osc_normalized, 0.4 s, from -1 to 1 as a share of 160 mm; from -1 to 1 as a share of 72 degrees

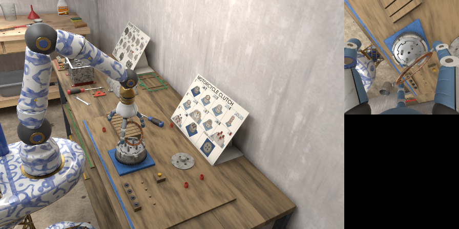R 405 -37 176, -2 8 -100, 39 -92 -8, 142, tips 0 -94 139, 70 38 147, -70 38 147. Base. Camera -36 -923 919, 51 66 -56, 82 -57 7

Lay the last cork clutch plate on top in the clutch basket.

[-0.050, 0.098, -0.117, 0.014, 0.012, 0.003, -0.94, 0.000, 0.000, 0.000, 0.000, 0.000, 0.000, 0.000, 0.000, 0.000, 0.000, 0.000, 0.000]
